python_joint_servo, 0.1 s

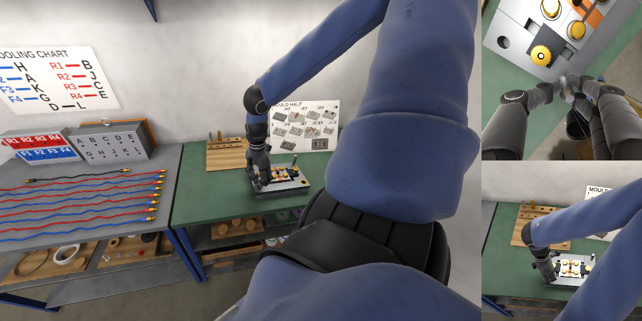R joints -17 130 -2 142 -51 12 -28, 408 -448 80, -11 0 -99, -99 3 11, 1, tips 0 -12 175, 15 16 178, -15 7 176. Torso joints 664. Base. Head -44 40. Camera 115 -66 609, 55 -52 -65, -69 -72 0
arm.servo_j([-0.298, 2.265, -0.028, 2.485, -0.882, 0.214, -0.493])
arm.gripper.move(0.001)
arm.move_thumb(0.000, -0.012, 0.175)
arm.move_index(0.015, 0.016, 0.178)
arm.move_middle(-0.015, 0.007, 0.176)
torso.move(0.664)
base.move(0.000, 0.000, 0.000)
head.move(-0.761, 0.699)

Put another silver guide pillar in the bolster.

arm.servo_j([-0.299, 2.263, -0.029, 2.486, -0.881, 0.212, -0.493])
arm.gripper.move(0.000)
arm.move_thumb(0.000, -0.013, 0.175)
arm.move_index(0.015, 0.017, 0.178)
arm.move_middle(-0.015, 0.008, 0.176)
head.move(-0.760, 0.699)
